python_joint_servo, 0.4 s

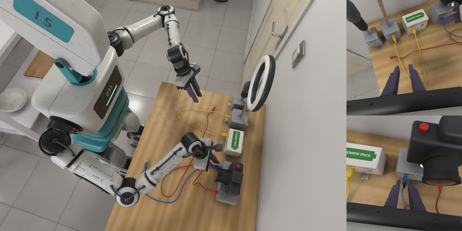R joints 58 17 -55 85 32 -89 50, 628 -94 907, 51 0 -86, -1 -100 0, 24. L joints 87 58 -79 128 71 -81 55, 470 190 1001, 45 -13 -88, -25 -97 1, 28. Torso joints 370. Base. Camera 514 -341 1827, -14 43 -89, 96 27 -2
right.servo_j([1.020, 0.293, -0.967, 1.489, 0.560, -1.560, 0.873])
right.gripper.move(0.024)
left.servo_j([1.511, 1.014, -1.373, 2.225, 1.241, -1.416, 0.961])
left.gripper.move(0.028)
torso.move(0.370)
base.move(0.000, 0.000, 0.000)

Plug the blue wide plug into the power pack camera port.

right.servo_j([1.054, 0.352, -0.939, 1.616, 0.668, -1.648, 0.825])
right.gripper.move(0.027)
left.servo_j([1.490, 0.941, -1.325, 2.283, 1.246, -1.396, 1.230])
